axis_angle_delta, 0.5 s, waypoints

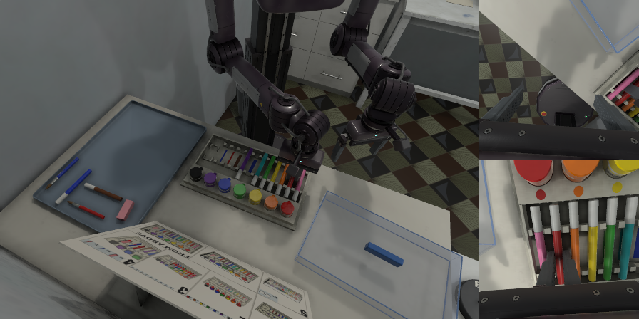R 427 -70 26, 0 0 -100, -58 -81 0, 11. L 433 96 98, 0 0 -100, 0 -100 0, 110. Base. Camera 780 -326 670, -56 14 -82, 22 98 2

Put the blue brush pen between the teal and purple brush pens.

right position: 0.1 0.0 1.6; rotation: 0.89 -0.45 0.07 0.3; gripper: 2.6
left position: 0.0 0.0 0.0
base: 0.0 0.0 0.0
